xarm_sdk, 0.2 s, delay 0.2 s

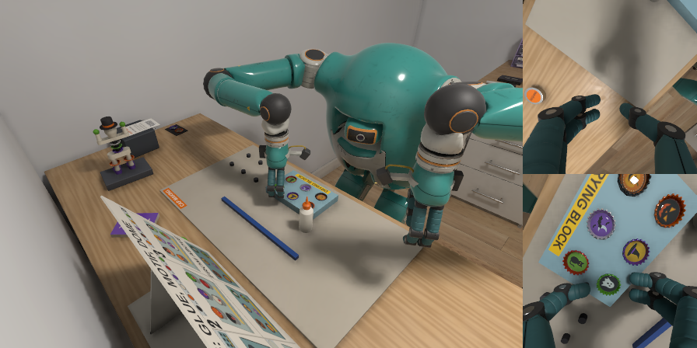R 432 -41 26, -1 1 -100, 76 65 0, 47, tips 0 -33 129, 12 32 130, -12 32 130. L 429 316 132, 0 0 -100, -82 -57 0, 26, tips 0 22 144, 12 -21 146, -12 -21 146. Base. Camera 880 442 557, -51 -63 -59, -75 66 -5
right.set_servo_cartesian([431.7, -41.0, 26.4, -179.8, -0.6, 130.4])
right.set_gripper_position(319)
right.move_thumb(0.0, -32.9, 129.3)
right.move_index(11.5, 31.6, 130.3)
right.move_middle(-11.5, 31.5, 130.2)
left.set_servo_cartesian([428.9, 316.2, 131.7, 179.9, 0.2, -54.9])
left.set_gripper_position(178)
left.move_thumb(0.0, 22.3, 144.2)
left.move_index(11.5, -21.2, 145.5)
left.move_middle(-11.5, -21.2, 145.7)
base.move(0.0, 0.0, 0.0)

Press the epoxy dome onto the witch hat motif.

right.set_servo_cartesian([431.5, -40.8, 31.5, -179.8, -0.6, 130.4])
right.move_thumb(0.0, -32.9, 129.2)
right.move_index(11.5, 31.9, 130.2)
right.move_middle(-11.5, 31.6, 130.1)
left.set_servo_cartesian([465.9, 248.7, 138.1, 179.9, 0.2, -55.0])
left.set_gripper_position(231)
left.move_thumb(0.0, 25.9, 145.4)
left.move_index(11.5, -25.3, 146.3)
left.move_middle(-11.5, -25.4, 146.4)
